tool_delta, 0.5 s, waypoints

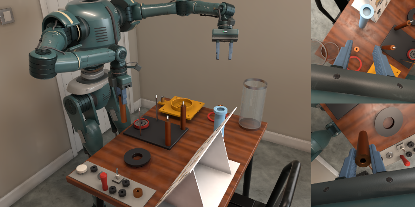R -165 568 1093, 0 100 -1, 63 -1 -78, 25. L 287 437 1224, -8 87 -49, -99 0 17, 41. Base. Camera 818, -2 47 88, 100 4 0

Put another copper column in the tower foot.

R596485461500501490488 L500500500500500500500 B500500500
